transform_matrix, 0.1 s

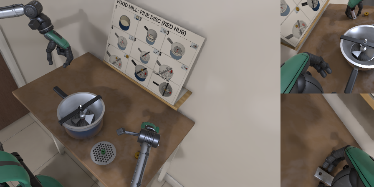R 548 -250 15, 0 0 -100, 86 51 0, 35, tips 15 22 124, 23 72 125, 7 72 125, -10 40 66, -21 39 60. L 466 192 226, -35 -4 -94, -74 62 25, 40, tips 15 -19 125, 24 -74 125, 6 -74 126, -10 -40 66, -21 -39 59. Base. Camera 152 -478 804, 55 39 -74, 65 -75 10
right matrix: -0.514 0.858 -0.005 0.548 0.858 0.514 0.003 -0.250 0.005 -0.002 -1.000 0.015; gripper: 0.035; thumb: 0.015 0.022 0.124; index: 0.023 0.072 0.125; middle: 0.007 0.072 0.125; ring: -0.010 0.040 0.066; little: -0.021 0.039 0.060
left matrix: -0.568 -0.744 -0.352 0.466 -0.785 0.618 -0.039 0.192 0.246 0.255 -0.935 0.226; gripper: 0.040; thumb: 0.015 -0.019 0.125; index: 0.024 -0.074 0.125; middle: 0.006 -0.074 0.126; ring: -0.010 -0.040 0.066; little: -0.021 -0.039 0.059
base: 0.000 0.000 0.000

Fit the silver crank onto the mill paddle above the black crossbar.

right matrix: -0.514 0.858 -0.003 0.548 0.857 0.514 0.003 -0.250 0.004 -0.001 -1.000 0.015; gripper: 0.033; thumb: 0.015 0.023 0.124; index: 0.023 0.070 0.125; middle: 0.007 0.070 0.125; little: -0.022 0.040 0.059
left middle: 0.006 -0.074 0.125; ring: -0.010 -0.041 0.066
